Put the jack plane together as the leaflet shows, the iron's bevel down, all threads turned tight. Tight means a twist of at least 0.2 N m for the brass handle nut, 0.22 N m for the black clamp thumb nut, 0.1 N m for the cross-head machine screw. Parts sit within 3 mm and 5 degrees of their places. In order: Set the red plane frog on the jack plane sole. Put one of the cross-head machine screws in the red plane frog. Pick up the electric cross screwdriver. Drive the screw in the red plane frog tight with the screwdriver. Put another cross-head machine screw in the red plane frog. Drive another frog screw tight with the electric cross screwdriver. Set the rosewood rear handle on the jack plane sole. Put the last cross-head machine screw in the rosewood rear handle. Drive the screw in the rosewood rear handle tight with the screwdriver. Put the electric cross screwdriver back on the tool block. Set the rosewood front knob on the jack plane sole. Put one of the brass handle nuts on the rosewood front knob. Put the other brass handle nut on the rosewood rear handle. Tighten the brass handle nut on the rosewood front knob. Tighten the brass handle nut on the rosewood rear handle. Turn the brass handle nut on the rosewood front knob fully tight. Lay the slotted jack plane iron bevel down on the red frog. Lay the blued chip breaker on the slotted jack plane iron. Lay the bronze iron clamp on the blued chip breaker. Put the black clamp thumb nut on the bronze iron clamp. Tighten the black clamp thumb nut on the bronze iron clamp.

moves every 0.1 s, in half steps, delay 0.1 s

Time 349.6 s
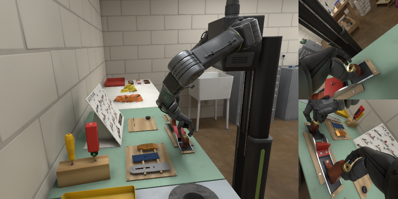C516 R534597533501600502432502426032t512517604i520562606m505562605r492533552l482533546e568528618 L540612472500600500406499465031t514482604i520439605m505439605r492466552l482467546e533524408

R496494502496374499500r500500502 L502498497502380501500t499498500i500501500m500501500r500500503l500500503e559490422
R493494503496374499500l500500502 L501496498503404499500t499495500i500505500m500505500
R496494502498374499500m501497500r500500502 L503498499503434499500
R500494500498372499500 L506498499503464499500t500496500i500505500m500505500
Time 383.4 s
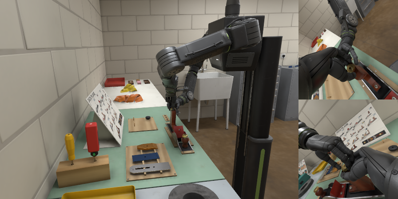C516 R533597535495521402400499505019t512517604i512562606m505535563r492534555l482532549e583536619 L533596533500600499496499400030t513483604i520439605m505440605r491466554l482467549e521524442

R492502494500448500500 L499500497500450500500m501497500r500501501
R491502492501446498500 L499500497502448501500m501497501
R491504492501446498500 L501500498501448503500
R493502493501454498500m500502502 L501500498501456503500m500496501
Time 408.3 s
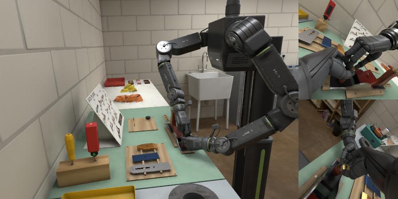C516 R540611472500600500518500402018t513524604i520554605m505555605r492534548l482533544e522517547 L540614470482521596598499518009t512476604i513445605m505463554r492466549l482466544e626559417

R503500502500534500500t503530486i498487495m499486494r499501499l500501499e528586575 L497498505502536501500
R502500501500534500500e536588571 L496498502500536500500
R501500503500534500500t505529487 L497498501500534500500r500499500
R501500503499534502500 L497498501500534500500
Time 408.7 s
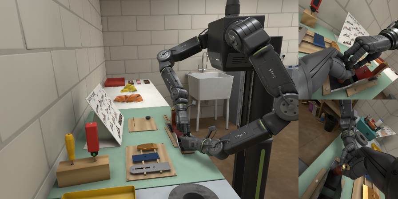C516 R540611472500600501500501400017t511525604i521554605m504555605r491535548l482534543e526530558 L540614471501520598600499499010t512476604i513445605m505462553r492466547l482465543e616559410

R501500503499534502500 L497500501500534500500
R502500501499528502500 L499500502500530500500
Lr500499499
R502498501500510500500
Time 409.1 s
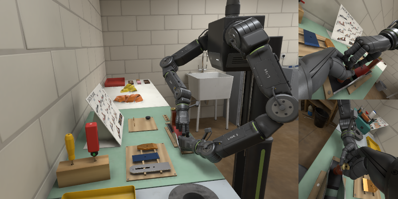C516 R540611472500600500484500401016t511525604i521554605m504555605r491535548l482534543e531538563 L540614470517520597599499483010t513476604i513445605m505462553r492465547l482465543e608559405

hold
Rt507528487i496486495r500501499l500501500
hold
Rt505522492i497489497m500489496 Lt502478492i504524491
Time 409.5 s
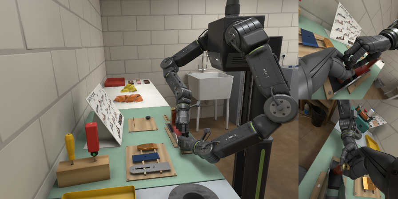C516 R540611472500600501482501402017t511525604i520555605m504555605r491536547l482535543e531538563 L540614470518520596598499482009t513476604i513445605m505462553r492464547l482465543e608559405

Rt501508498i500496499m500496499l500499500 Lt501492498i501508498
Rt499500500i501500500m500501500r500499501 Lt500501500i499500500
R502500501t500499500i501501500m500501500 L502498501t500502500i497499500
Rt500499500i500502500m500502500 Lt500502500i499499500
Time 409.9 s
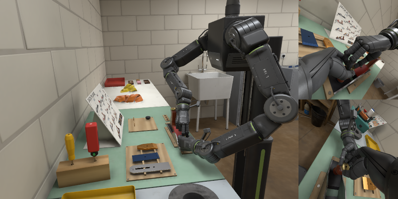C516 R540611472500600501482500402020t511523604i521556605m504556605r491535548l481534543e531538563 L540614470518520596598499482012t512477604i513442606m505462553r492464547l482465543e608559405

Rt500498500i500502500m500502500 Lt500502500i500499500
Rt500494500i500505500m500505500r500500501l501500501 Lt500506500i500496499m500500501r500501501l500500501
Rt501494500m501504500r500499504l501498502 Lt500505500i500495499m500501505r500502503
Rt502496500i499502500r500499503l501499504 Lt500503500i500497499m500502506r500501505l500501503
Li500499500m500501506r500501504l501503504
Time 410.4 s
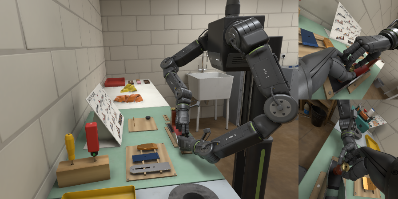C516 R540611472500600501482501402030t511518604i521561605m504561605r491534550l482533544e531538563 L540614470518520596598499482019t512483604i513438605m505463555r492466549l481465543e608559405

Ri499500500r500499503l500500502 Li500501500m500500505l501502505
Rl500500501 Lr500499503l500500503
R502498501500496500500l500500501 L502498501499498502500r500499503l500500502
R503500502500484500500r500500502l500500501 L503498502499484502500m500500502
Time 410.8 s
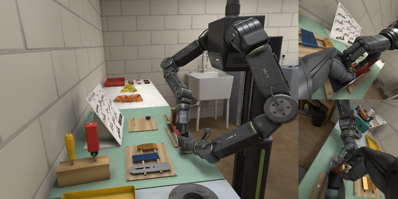C516 R540611472500600501482501402031t512517604i520561605m505561605r492533553l482533547e531538563 L540614470518520596598499482019t512483604i513438605m505464561r492466553l482467548e608559405

R503500502500468500500m501501500l500500501e479468485 L508498503500470500500l500500501
R501500503500456500500l500500501e473456479 L511498502500458500500m500499502r500501501l500500501
R503498502500452500500r500501501l501500501 L511498502500452500500
R502498501500450500500l501500501e470442460 L511498502500450500500
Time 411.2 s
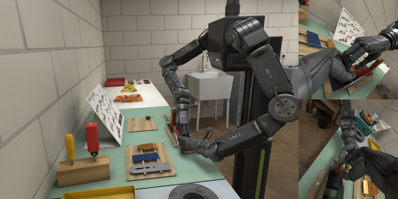C516 R540612472500600501499501400031t512517604i520561605m505560605r492533555l482533548e528532560 L540614470503520598600500497019t512483604i513439605m505464563r492466555l482467549e617559410

R502498501500450500500m500502501l500500501e469436450 L509498504500448500500
R500498500500450500500m500503501l500500501e472430439 L509500504500448500500m499500501
R500498500500452500500e477436438 L509500504500450500500
R499498502500466500500 L508500503498464499500
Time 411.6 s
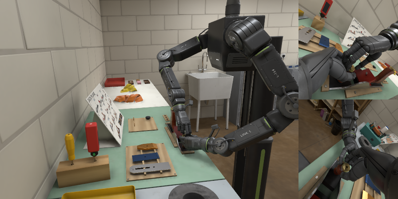C516 R541611472500600501526501403030t512517604i520561605m505559605r492534555l482533550e523522552 L540614471476520595597499524019t512483604i513439605m505463563r492466555l482467550e629559422

Rm500504501e494478474
Lm500500499
L502498504500496500500
hold
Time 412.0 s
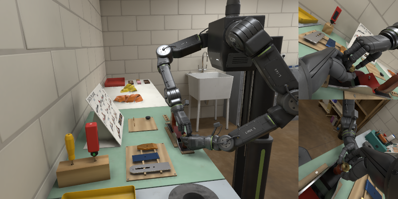C516 R540611472500600500537501407031t512517604i520561605m505561605r492534555l482533550e522519549 L541614470465521591593499536019t512483604i513439605m505463563r492466555l482467550e633559427

Rt500503500i500497500m500498500 L503498502t500498500i499502500
Rt500505500i500495500m500495500 Lt500495500i499504500
Li500504500
Rt500504500i500495500m500495500 Lt500496500i500504500
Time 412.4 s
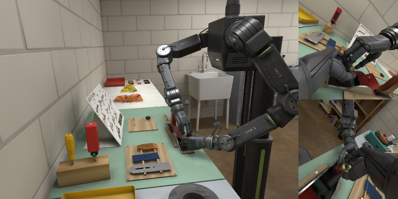C516 R540611472500600501537501407025t512520604i520558605m505558605r492534555l482533550e522519548 L541614471464521591593499537015t512480604i512441605m505463562r492466555l482467550e633559428

Rt500504500i500495500m500499500 Lt500496500i500504500
Rt500504500i499500500 Li500504500
Rt500501500i499498500m500498500 Lt501496499i501504499
Rt501511497i499493498m500492497r500500499l500500499 Lt501485495i502515495m501500498r500500498l501499499
Rt502522492i498486496m499487495r500500497l500500498 Lt503474490i504526490m501500497l501500498
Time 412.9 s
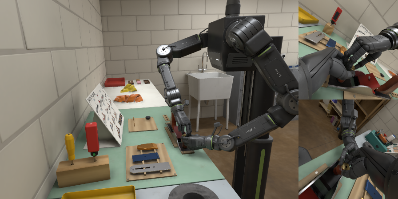C516 R540611472500600501537501407020t513524604i520556606m505557606r492534555l482533550e522519548 L541614470464521591593499537010t513476604i513443605m505463562r492466555l482467550e633559428

Rt503528488i498483494m499484493l501500498 Lt503472488i505528488r500500497
Rt503524490i498485495m499486494l501501498 Lt503472488i504528487m500500497l500500498
R502498501r500500498l501501498 Li503528487m500500497r500500498l500500498
Rr500500498 L502498501499502502500r500500498
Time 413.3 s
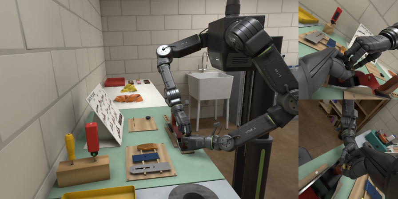C516 R540611472500600501537501407017t513525604i521554606m505555605r492534552l483534547e522519548 L541614471464521591593499537009t513475604i513444605m506463558r492466552l482467547e633559428

R502498501500510500500r500500498l500500498e501504506 L500500500499510502500m500500497r500500498l501499498
R503498502500520500500e505518525 L500500500500520500500
R504498501500528500500t502524491i497485495r500500498l500500498e514546546 L498500499500528500500m500500498r499500498l500500498
R504500501499532502500 L497500501500534500500t504472487m500500498r499500498l500500498
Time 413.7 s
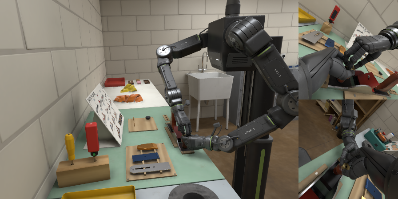C516 R540611472500600501530501404017t512525604i521554605m504555605r492534550l482534545e523522551 L541614471472520594596499529009t513476604i513445605m506463555r492466550l483466545e630559423

R502498501499534502500t504527488i497485494m500486494r500501498l500501498 L497498501500534500500e449502440
R501500503499536502500t505529487i497485494m500485494r500501498 L496498502500536500500
R501500503499536502500t506529487 L497498501500534500500t503471487i505527488m500499499r500499499l500499499
R501500503499534502500r500501499l500501499 L497498501500536500500
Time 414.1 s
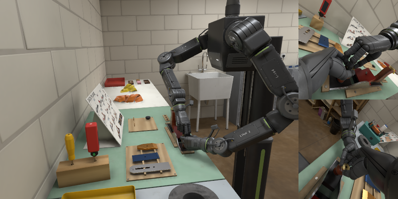C516 R540611472500600501511501401016t510525604i521553605m505555605r492535548l482535543e528532560 L540614470489520597599499511009t513476604i513445605m506463553r492466548l482466543e622559414

R501498503499534502500 L496498502500534500500
R501498503500534500500 L496500502500536500500
R501500503500534500500 L496498502500536500500
R501500503500532500500 L497498501500534500500r500499499
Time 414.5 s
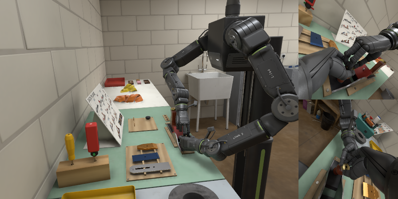C516 R540611472500600501493501400016t510525604i521553605m505555605r492536547l482535542e533540564 L540614471508520598600500492010t513476604i513445605m506462553r492466548l482465543e613559407

R501500503499524502500
Rt508529487i496484494m500485493 L500500500498514499500
R501498503499506502500
hold
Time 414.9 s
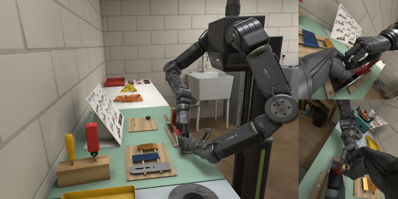C516 R540611472500600500483500402016t509525604i521553605m506555605r492536547l482535542e536544566 L540614470518520596598499482009t513475604i513445605m506462553r492465547l482465543e608559405

hold
Rt507522492i497488496m499488495 Lt502478492i504521492r500499500
Rt503508498i499496499m500496499 Lt500492498i501508498
Rt500499500i500501500m500501500 Lt500501500i499500500r500501500
Rt500499500m500501500 Lt500501500i499499500r500501500
Rt500498500i500501500m500502500 Lt500502500i500499500
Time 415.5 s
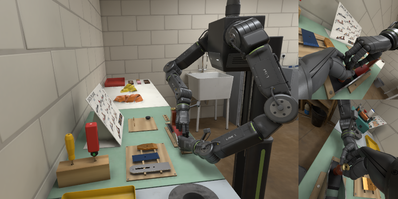C516 R540611472500600500482500402020t509523604i521555606m506557606r492536547l482535542e536544566 L540614470518520596598499482011t513477604i512443605m506462553r492465547l482465543e607559404

Rt500498500i500501500m500502500 L502498504t500502500i500498500
Rt501494500i499504500m500505500r500500501l500499501 Lt500503500i500497500
Rt502495500i499506499r500499504 Lt500503500i500497500
Ri499505499m500502499r500499503l500498504 Lt500503500m500500501r500500501l500500501
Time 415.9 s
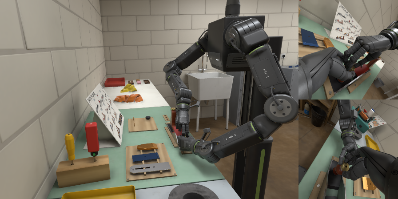C516 R540611472500600500482500402027t510520604i521559606m506560606r492535548l482535543e536544566 L540614470518520596598499482016t513479604i512440605m506462553r492465547l482465543e607559405

Rt502499500i499502499r500499506 Lt500503500i500501500m500501504r500500503l500500502
Rl501499505 Li500501500m500500505r500501503l500501503
Ri500499500r500499504 Lm500500505r500501505l500502505
R502500501500498500500m499500500r500500502l501500503 L503498502499498502500i500499500m500500505l500501503
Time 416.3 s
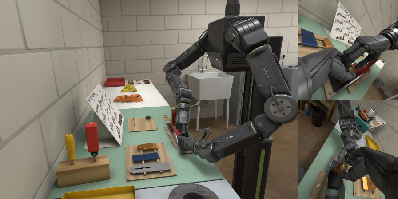C516 R540611472500600500482500402031t512518604i520562605m506561605r492534554l482533548e536544566 L540614470518520596598499482018t512482604i512440605m506463557r492466550l482466545e607559404

R503500502500484500500 L505498503501486503500m500501504l500500503
R503500502500470500500l500500501 L507498505502470501500m499501503r500500502
R503498502500458500500 L508500503500458500500
R502498501500452500500 L511500502500452500500m499500502r500500502l501500501
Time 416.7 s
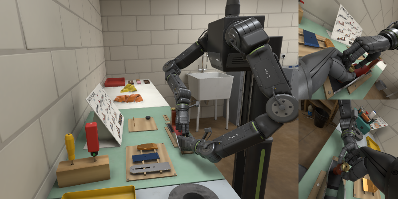C516 R540611472499600500492500400030t512518604i520561605m505560605r492534555l482533550e533540564 L540613470509520598600500490019t512483604i513439605m505464561r492466554l482467549e613559407

R502498501501450498500m501502501e455432459 L511498502500448500500e589504571
R501500503501450498500e462436457 L511498502500448500500m500499501e589504586
R499498502500450500500e471448458 L509500504500448500500
R499498502500452500500e481464465 L509500504498450499500
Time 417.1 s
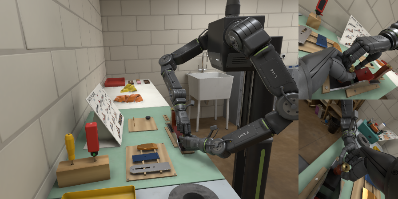C516 R541611472500600501519501402030t512518604i520561605m505560605r492534555l482533550e527530558 L540613470483520596598499517019t512483604i513439605m505464562r492466555l482467550e627559419

R500498500500466500500 L508500503498464499500
R502498501500480500500m500503501
Lm501500501
L503498502500496500500
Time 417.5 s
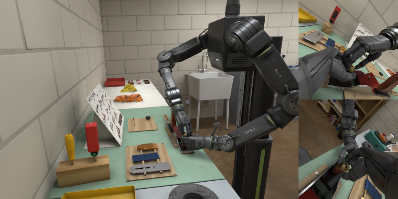C516 R540611472500600500536500407031t512518604i520561605m506561606r492534555l482533550e525528555 L541614470466521592594499535019t512483604i513438605m505463562r492466555l482467550e633559428

hold
Rt501502500i500498500m500497500 Lt500498500i500502500
Rt501504501i500496501m500494500 Lt500496500i500504500m499500500
R502500501t500504500 Li500504500
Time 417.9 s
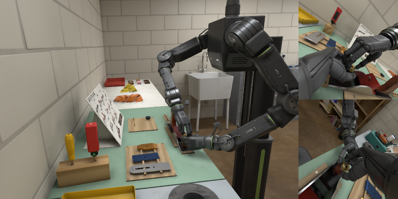C516 R540611472500600500537501407029t512518604i520560605m506560606r492534555l482533550e525528555 L541614470464521591593499537018t513482604i513439605m506463563r492466555l482467550e634559428

Rt500504500i500496500m500494499 L501500503t500496500i500504500
Rt500505500i500494500m500499500 Lt500497500i500502500
Ri500493499m500500499 Lt500497500i500499500
Rt500501500i499499500m500498499 Lt500496499i500505499m500500499
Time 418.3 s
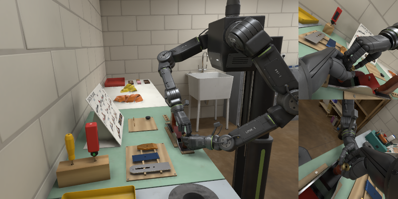C516 R540611472500600500537501407021t513522605i521556606m506557606r492534555l482533550e525528555 L541614470464521591593499537013t513478604i513442605m505463563r492466555l482467550e634559428

Rt501511496i498494498m499492497r500500499l500500499 Lt501485496i502517495m500500498r500500498l500500499
Rt502520492i498490496m499487495r500500497l500500498 Lt502475490i504527489m500500497l500500498
Rt502521492i498488496 Lt503472488i505529487m500500497r500500497
Rl501500498 Lt503472488m500500497l500500498
Rt503523491i498487496m500487495r500500498l501501498 Lm500500497r500500498l500500498
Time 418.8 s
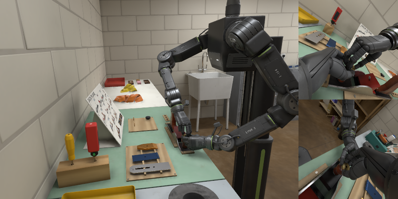C516 R540612472500600501537501407018t512524604i520555605m505555605r492534553l482533548e525528555 L541614470464521591593499537009t513475604i515445605m505463559r492466553l482467548e634559428

R502498501498502499500t504526489i498486495m500486494r500500498 L501498503499502502500r500500498
R502498501498510499500t505528488i498485495m499484494r500500498l500500498e505510511 L501498503499510502500t504473488m500500497r500500498l501499498
R502498501498520499500r500500498l500500498e513524523 L498498503500520500500
R502498501500530500500r500500498 L496498502500530500500m500500498r500500498l500499498
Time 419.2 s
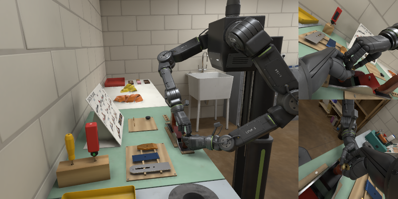C516 R540611472500600500535500406017t511524604i520554605m505555605r492534551l483534546e526529556 L541614470466521592594499534009t512475604i514444605m505463556r492466550l482466545e632559426

R502498501500534500500m500485493r499500498l500500498 L496498502502534501500m500500498r500500498
R501498503500534500500 L495500504502534501500
R503498502499534502500 L497498505500534500500
R505498503499534502500t507529487r500501499l500501499 L497498505499536502500t504472488i504527488m500499499r499499499l500499499
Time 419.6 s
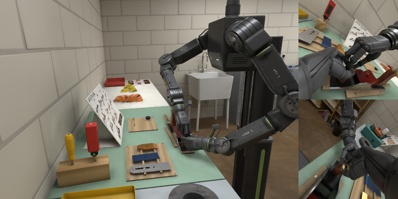C516 R540611472500600500518500402017t510524604i521554605m504553605r491534549l482534544e529535561 L540614470482520596598499518009t513476604i514445604m505463554r492466548l482465544e624559416

R505498503499534502500 L497498505499536502500
R503498502500534500500 L497498505499536502500
R503498502500534500500 L498498503500534500500
R503498502500536500500t508525489i497487495m500487494r500501499l500501500 L496498502500534500500r500499499
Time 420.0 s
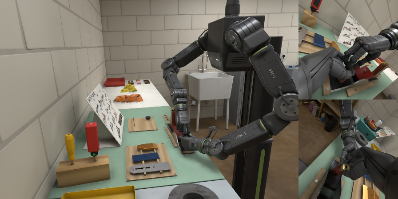C516 R540611472500600500500500400016t510525604i521554605m504554605r492535548l482535543e535542565 L540614470501520598600500499010t513476604i513445604m505462553r491465548l482464543e615559409

R503498502500534500500t508527489i497486495m500486494 L497500501498534499500
R502500504499524502500t509528487i497485494m500485493 L499500502498526499500
R501500503
L502498501
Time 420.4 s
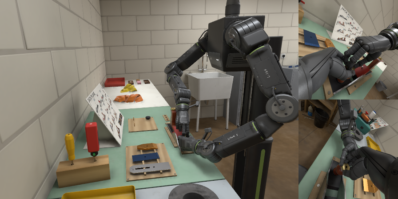C516 R540611472500600500484500401016t510525604i521553605m504554605r492536547l482535543e539547567 L540614470517520597599500483010t514476604i513445604m505462553r491465547l482464543e608559405

hold
R501498503500502500500
hold
Rt510528487r500501500
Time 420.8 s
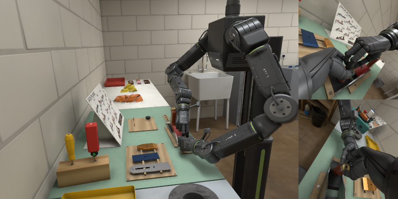C516 R540611472500600500482500402016t510525603i521553605m504554605r492536547l482535543e539548567 L540614470518520596598499481009t513475604i513445604m505462553r491465547l482464543e607558404

Rt506515496i498492498m500492497 Lt501485495i502514495
Rt499500500i500499500m500499500r500499500 Lt500501500i500501500
Rt500499500i500501500m500501500r500499500 Li500499500
Rt500499500i500501500m500502500 Lt500502500i500499500
Rt501499500i500502500m500502500 Li500499500
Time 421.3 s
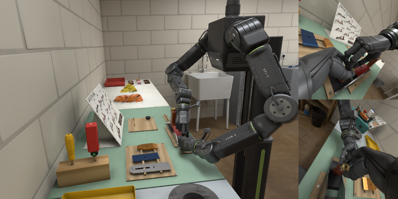C516 R540611472500600500482500402020t509523604i522556605m504556606r492535547l482535543e539548567 L540614470518520596598499481013t513478604i512442605m505462553r491465547l482464543e607558404

Rt501498500i500502500m500502500 Lt500502500i500498500
Rt502494500i499506500m500505500r500500502l500498502 Lt500503500i500497500
Rt502495500i499506499m501504499r500499503l500499502
Ri498504500r500498504l500498504 Lt500504500m500501502r500500501l500500501
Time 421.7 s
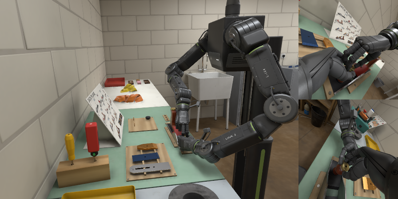C516 R540611472500600500482500402030t511518604i521561605m504560605r492535549l482534544e539548567 L540614470518520596598499481017t513480604i512440605m505462553r491465547l482464543e607559404

Rt502499501i499500500m501501500r500499505 Li500501500m500500505r500501505l501503503
Lt500502500i500500501m500500505r500501504l500501503
Rl500500501 Lm500500505l501502504
R503500502500492500500r500500502l501500501 L503500502500492500500m500501504r500500502l500501503
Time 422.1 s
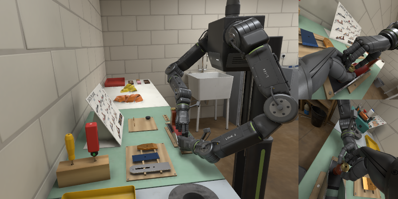C516 R540611472500600500482500402031t512517605i520561605m505561605r492534554l482533547e539548567 L540614470518520596598499481019t513483604i512439606m505463558r492466551l482466546e607559404

R503500502500476500500l501500501 L505498503500476500500l500501503
R503500502500462500500l500500501 L508498503500462500500m500500502r500500502
R503498502500454500500l500500501 L511498502499454502500m500500502r500500502
R503498502500450500500l500500502 L511498502499450502500m500499502
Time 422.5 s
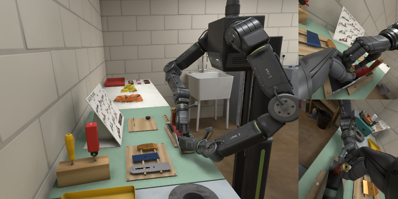C516 R540611472500600500498500400030t512517605i520561605m505560605r492534555l482533549e535542565 L540613470503520598600499497019t513483604i512439606m505464561r492466553l482467549e615559408

R502498501500450500500 L511500502500448500500
R499500502500450500500e461440458 L511500505500448500500e586504591
R499500502500450500500m500502500e473460465 L511500505500448500500e582502603
R499498502500458500500m500503500 L509500504500456500500
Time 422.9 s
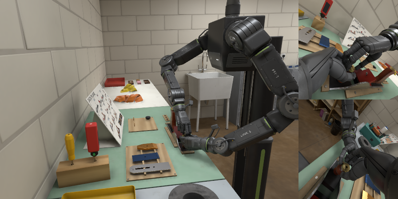C516 R540611472500600500526500403030t512517605i520561605m505559605r492534555l482533550e528533560 L540614471476520595597499524019t513483604i512439606m505463562r492466554l482467549e628559420

hold
hold
Rm501502501
hold
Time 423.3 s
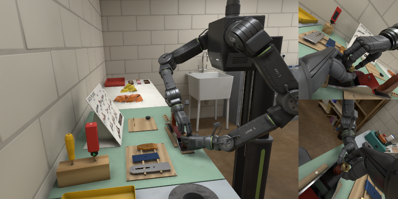C516 R540611472500600500537500407031t512517605i520561605m505561605r492534555l482533550e527532558 L541614471465520591593499536019t513483604i512439606m505463562r492466554l482467549e633559428

hold
Rt500506499i500495500m500496500 Lt500496500i500507499r500500501l501500501
Rt500506500m500495500 L503498502
Rt500506500i500495500 Li500507500
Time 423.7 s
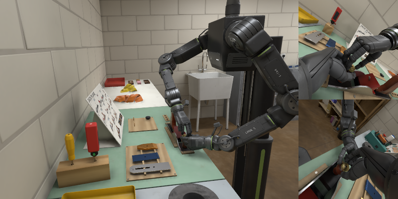C516 R540611472500600500537500407024t512521604i520558605m506558605r492534555l482533550e527532558 L541614471465520591593499536015t513480604i512443605m505463562r492466555l482467550e633559428

Rt500504500i500495500m500495500 Lt500497500i500501500
Rt500501500i500499500m500499500 Lt500497501
Rt501512496i499494498m499495498r500500499l500500499
Rt502523491i498489496m499490495r500500498l500500498 Lt500497499i501508498
Rt504530487i498485495m499486494l501500498 Lt501485495i503520494m500500498r500500499l500500498
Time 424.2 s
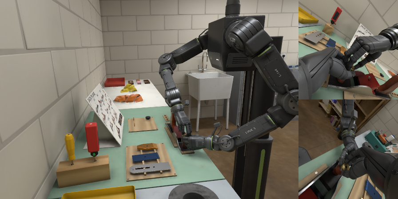C516 R540611472500600500537500407019t512524604i520555605m505556605r492534554l482533549e527532558 L541614471465520591593499536012t513478605i512443606m505463562r492466555l482467550e633559428

Rr500500497l501500498 Lt502475490i505529488m500500497r500500498
Ri497485495m499485494l501500498 Lt503472488i506531486
Ri497485495r500500498 Lt503472488m500500497r500500498l501500498
Rm500486494r500500498l500500498 Lr500500498
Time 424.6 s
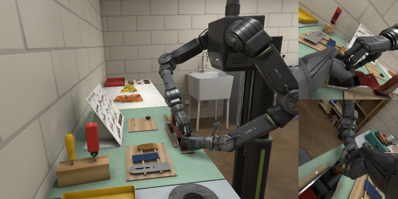C516 R540611472500600500537500407017t512525604i520555605m504555605r492533552l483533547e527532558 L541614470465520591593499536009t513476604i513445605m505463559r492466553l482467548e633559428

R502498501500504500500 L501498503500506500500m500500497r500500498l501500498
R502498501500514500500t505529487r500500498l500500498 L499498502500516500500i506531485r500500498l500500498
R502498501500524500500 L499498502499524502500
R502498501500532500500 L496500502499530502500m500500498r500500498l500500498
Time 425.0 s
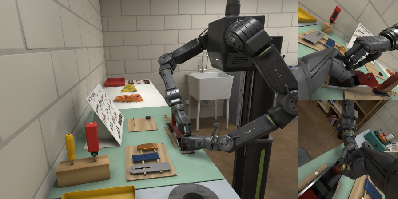C516 R540611472500600500532500405017t511525604i521554605m506555605r492533549l482533545e528532558 L541614470470520593595499531009t512476604i513445605m505463556r492466551l482467546e631559424

R502500501500534500500r500501498l500501499 L498498503500532500500
R502500501500534500500 L497498505500534500500
R502500501499534502500 L497498505500536500500t504473488i506530486m500500498r500499498l500499499
R502498501499534502500t509529487r499501499l500501499 L497498505500536500500
